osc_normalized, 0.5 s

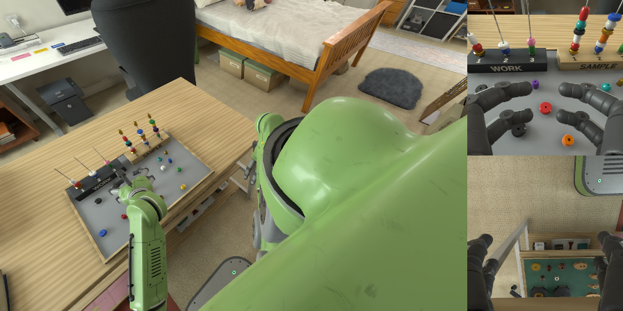R 286 -449 -5, 0 0 -100, 1 100 0, 126, tips 18 -74 147, 18 74 147, -18 74 147, -18 -74 147. L 572 -50 77, 86 -7 -50, -8 -100 0, 28, tips 18 22 131, 18 -22 130, -18 -22 130, -18 22 130. Base. Camera 81 -56 670, 40 -44 -81, -74 -68 0

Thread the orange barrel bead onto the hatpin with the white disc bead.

[0.001, -0.002, -0.002, 0.000, 0.000, 0.000, -1.00, 0.000, 0.000, 0.000, 0.000, 0.000, 0.000, 0.000, 0.000, 0.000, 0.000, 0.000, 0.000, -0.123, -0.180, -0.127, 0.002, 0.005, -0.014, 0.56, 0.000, 0.000, 0.000, 0.000, 0.000, 0.000, 0.000, 0.000, 0.000, 0.000, 0.000, 0.000, 0.000, 0.000, 0.000]
